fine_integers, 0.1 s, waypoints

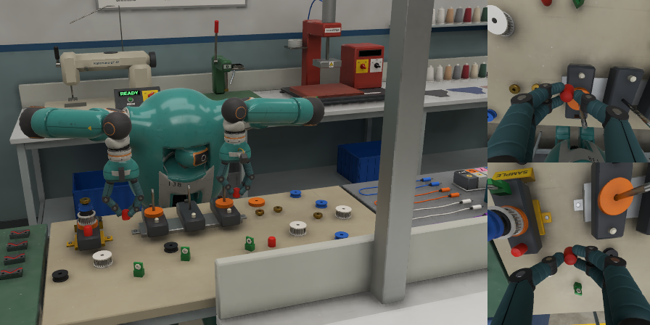R 531 -246 108, 0 -1 -100, 5 100 -1, 11, tips 0 -14 145, 12 13 146, -12 14 146. L 493 75 113, 0 0 -100, 0 -100 0, 11, tips 0 14 144, 12 -14 146, -12 -14 146. Base. Camera 1867 -319 688, -90 28 -33, 30 96 -1
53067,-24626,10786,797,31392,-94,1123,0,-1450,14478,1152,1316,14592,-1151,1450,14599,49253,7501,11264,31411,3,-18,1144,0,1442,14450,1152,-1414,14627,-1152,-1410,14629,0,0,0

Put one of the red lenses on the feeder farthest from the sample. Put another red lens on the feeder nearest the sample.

50928,-16997,10028,566,31391,79,0,0,27,13802,1151,189,14140,-1152,223,14127,50814,4852,9456,31439,-6,149,0,0,51,13803,1151,-231,14153,-1152,-120,14130,-1,55,3
